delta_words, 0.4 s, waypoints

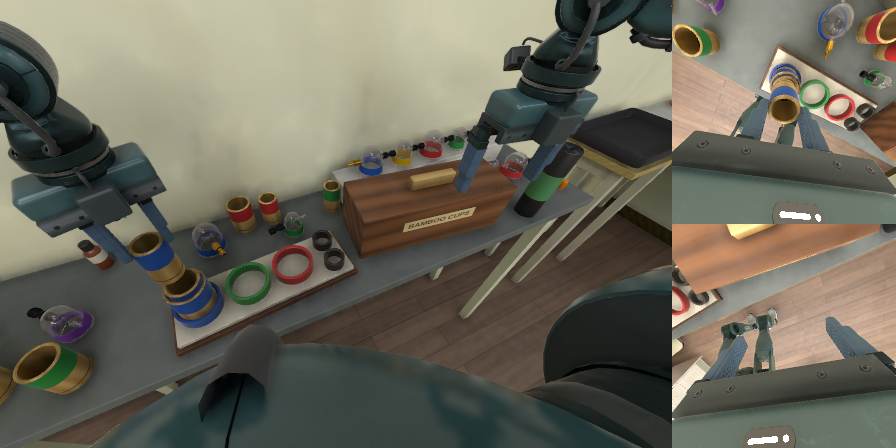R 243 241 318, 0 100 0, 97 0 24, 110. L -258 277 221, 0 100 0, 74 0 67, 42. Base. Camera 493, 0 74 68, 100 0 0

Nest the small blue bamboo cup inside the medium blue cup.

R right 0 tipaway 0 L right 6 down 9 near 1 tipaway 0 close 6 B500500500
